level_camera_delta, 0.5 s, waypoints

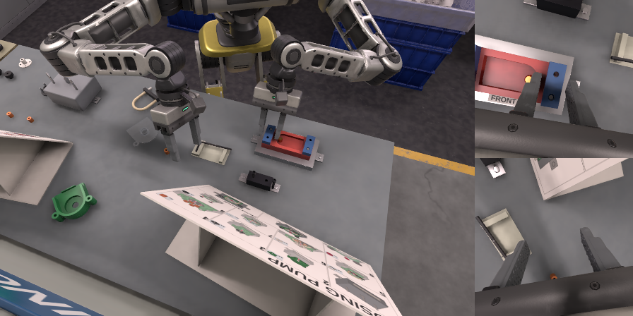R -133 573 362, 8 91 -42, -53 -32 -79, 68. L 74 617 438, -14 91 -40, -94 0 34, 34. Base. Camera 673, -2 86 50, 100 2 0

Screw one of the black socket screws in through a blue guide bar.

R544499486506478510450 L526470517500497499500 B500500500
